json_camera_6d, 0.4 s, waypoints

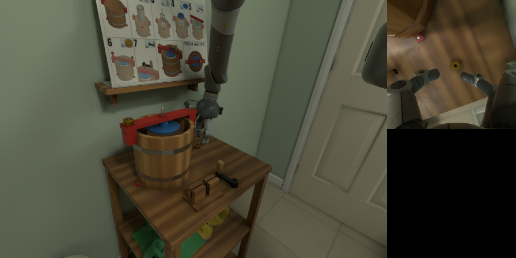R 29 41 830, -22 93 31, -21 -35 91, 44, tips 0 -38 164, 30 122 159, 0 30 160, -30 121 161. Base. Camera 438, 5 -90 -42
{"arm": {"position": [0.029, 0.041, 0.830], "rotation": [-0.953, -0.130, -0.275, -0.214, -0.354, 0.910], "gripper": 0.044, "thumb": [0.000, -0.038, 0.164], "index": [0.030, 0.122, 0.159], "middle": [0.000, 0.030, 0.160], "ring": [-0.030, 0.121, 0.161]}, "base": [0.000, 0.000, 0.000]}

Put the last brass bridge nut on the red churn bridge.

{"arm": {"position": [0.026, 0.043, 0.833], "rotation": [-0.927, 0.017, -0.375, -0.349, -0.411, 0.843], "gripper": 0.036, "thumb": [0.000, -0.033, 0.158], "index": [0.030, 0.122, 0.158], "middle": [0.000, 0.024, 0.158], "ring": [-0.030, 0.123, 0.158]}, "base": [0.000, 0.000, 0.000]}
